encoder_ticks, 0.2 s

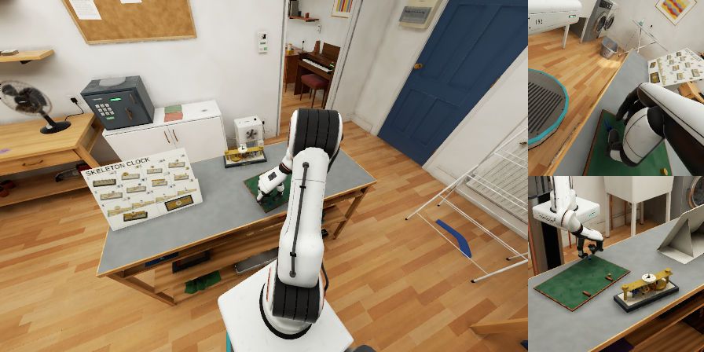R joints 40 32 107 13 77 -163, 462 -198 34, 0 0 -100, 17 98 0, 11, tips 24 43 155, 25 90 157, 9 62 105, -14 57 94, -30 56 85. Torso joints 535. Camera 10 113 783, 60 -36 -72, -52 -86 0
2499,2418,3265,2196,2927,190,11,24,43,155,25,90,157,9,62,105,-14,57,94,-30,56,85,535

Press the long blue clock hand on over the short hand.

2499,2423,3265,2201,2920,188,11,25,43,155,25,90,157,9,62,105,-14,57,94,-30,55,84,535
